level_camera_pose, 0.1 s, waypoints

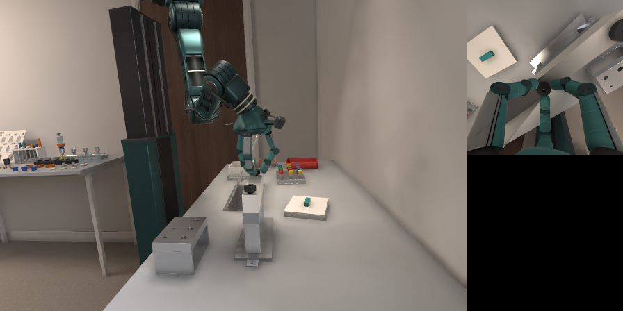R 44 159 659, 0 100 -1, -99 0 -16, 26, tips 0 -22 151, 17 10 150, -19 11 151. Base. Camera 317, -1 18 98, 100 7 0
R511540415500600499401500484026t500500500i500500500m500500500 B500500500

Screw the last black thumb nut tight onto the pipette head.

R511540415500600500404500473031t500498501i504502502m498501501
